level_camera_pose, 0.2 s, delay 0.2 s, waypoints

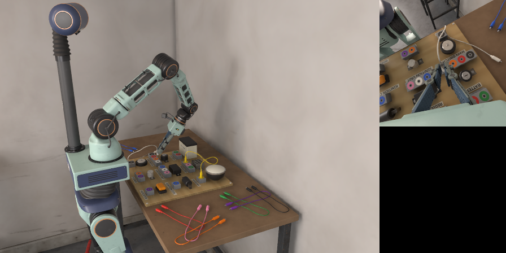R -166 771 1733, -56 82 -10, -18 0 98, 11. Base. Camera 873, 0 35 94, 100 1 0
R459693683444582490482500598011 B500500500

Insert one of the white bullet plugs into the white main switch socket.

R459697683439579490484500599000
